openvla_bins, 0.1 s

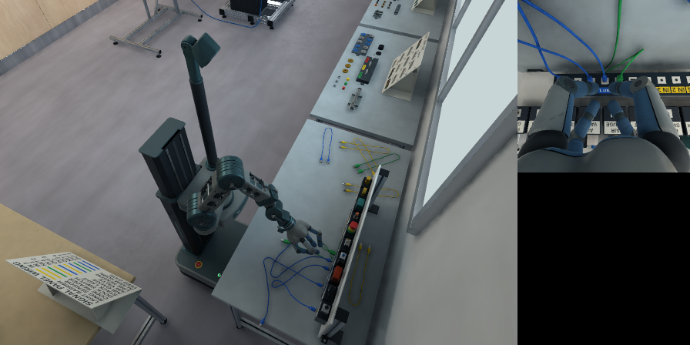R 242 325 1328, 69 67 29, 72 -66 -20, 29, tips 0 -25 157, 25 0 157, 0 24 156, -24 0 157. Base. Camera 1385, -1 -59 -81

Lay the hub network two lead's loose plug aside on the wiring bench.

114 118 130 131 124 128 51 128 128 128 128 128 128 128 128 128 128 128 128 128 128 128
